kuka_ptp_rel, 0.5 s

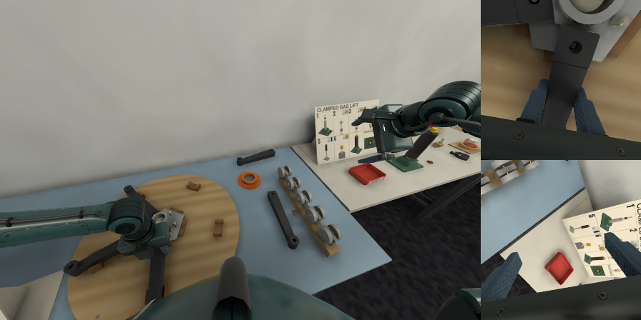R joints 126 78 -119 113 -104 61 -52, 512 -384 308, 62 0 -78, 78 0 62, 110. L joints 74 63 -107 127 64 -71 84, 316 239 51, 0 0 -100, 24 -97 0, 33. Torso joints 421. Base. Camera 114 -3 579, 77 -3 -64, -4 -100 0

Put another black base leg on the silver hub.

L: PTP_REL {A1 -1.42, A2 -0.56, A3 -0.50, A4 -1.09, A5 -1.48, A6 1.19, A7 0.18}
L: GRIP(0.0)
